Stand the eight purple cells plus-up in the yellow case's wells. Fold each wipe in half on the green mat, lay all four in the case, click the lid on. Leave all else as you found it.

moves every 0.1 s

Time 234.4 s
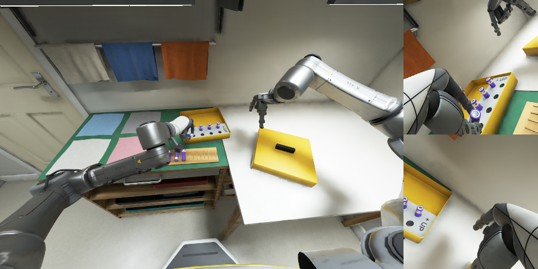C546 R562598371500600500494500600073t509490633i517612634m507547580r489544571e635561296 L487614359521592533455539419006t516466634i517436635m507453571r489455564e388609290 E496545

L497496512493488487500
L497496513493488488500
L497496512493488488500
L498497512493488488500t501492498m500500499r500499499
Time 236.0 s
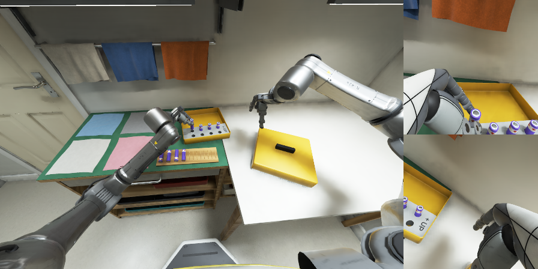C546 R562598371500600500494500600073t509490633i517612634m507547580r489544571e634561296 L486615383563573525533503406005t516465634i517435636m507452570r489454562e412625288 E496545

L498510501t501491498i501509497
L499509499t501494499i500506498
L500506499501499500500m500500501r500501501
hold
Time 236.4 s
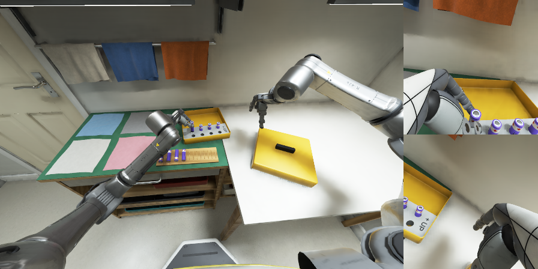C546 R562598371500600500494500600073t509490633i517612634m507547580r489544571e635561296 L486619384564573525534502406006t516466634i517435636m507451569r489454561e412627287 E496545

L499499499i501506498
hold
hold
hold
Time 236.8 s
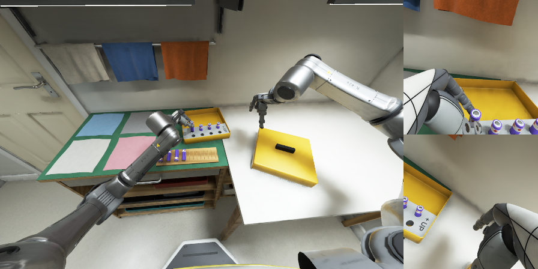C546 R562598371500600500494500600073t509490633i517612634m507547580r489544571e634561296 L485619384564573525535502406006t516466634i517435635m507451570r489454562e413627286 E496545

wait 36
L499500499
L499501499
hold
L499501498
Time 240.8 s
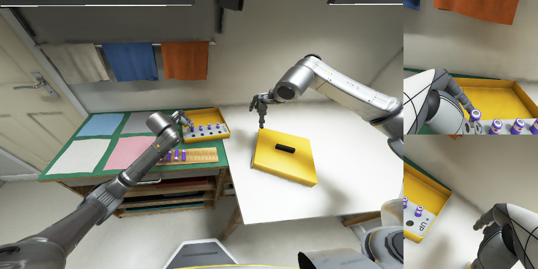C546 R562598371500600500494500600073t509490633i517612634m507547580r489544571e634561296 L485620384564573525535502406006t516466634i517435635m507451570r489454562e413627286 E496545

L499501498
L499502499
L499502499
L499503499
